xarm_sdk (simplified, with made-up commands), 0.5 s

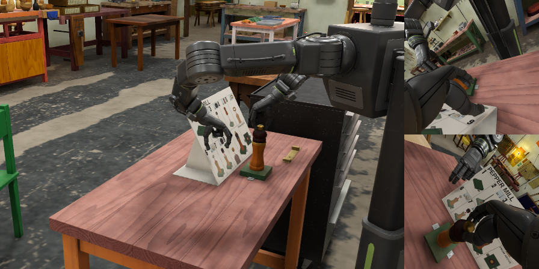R 393 105 183, -1 -1 -100, 59 81 -1, 22, tips 12 23 104, 20 58 105, 5 57 104, -8 35 47, -18 35 43. L 384 300 152, -10 -8 -99, 38 92 -11, 50, tips 12 -8 105, 20 -70 105, 5 -71 105, -8 -34 56, -18 -33 51. Base. Camera -707 1139 690, 77 -54 -34, -57 -82 4
right.set_servo_cartesian([393.0, 105.0, 183.5, -179.5, -0.1, 143.6])
right.set_gripper_position(229)
right.move_thumb(12.0, 22.9, 103.9)
right.move_index(20.1, 57.7, 105.0)
right.move_middle(4.7, 56.8, 104.5)
right.move_ring(-7.9, 34.8, 47.4)
right.move_little(-18.3, 35.3, 42.9)
left.set_servo_cartesian([384.0, 300.0, 151.6, -173.5, -3.3, 157.0])
left.set_gripper_position(525)
left.move_thumb(12.5, -8.2, 104.6)
left.move_index(19.8, -70.5, 105.4)
left.move_middle(5.4, -70.6, 105.1)
left.move_ring(-8.3, -33.7, 55.7)
left.move_little(-18.0, -32.8, 50.5)
base.move(0.0, 0.0, 0.0)

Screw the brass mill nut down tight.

right.set_servo_cartesian([397.8, 104.5, 185.2, -180.0, 0.1, 197.7])
right.set_gripper_position(296)
right.move_thumb(12.2, 18.7, 103.9)
right.move_index(20.1, 58.9, 105.0)
right.move_middle(4.7, 59.1, 104.5)
right.move_ring(-7.9, 33.8, 50.6)
right.move_little(-17.8, 34.6, 43.4)
left.set_servo_cartesian([384.2, 300.2, 151.6, -173.5, -3.3, 157.0])
left.set_gripper_position(530)
left.move_thumb(12.7, -7.8, 104.6)
left.move_index(19.8, -69.8, 105.5)
left.move_middle(5.4, -70.7, 105.0)
left.move_ring(-8.4, -33.5, 55.3)
left.move_little(-17.8, -32.8, 50.6)
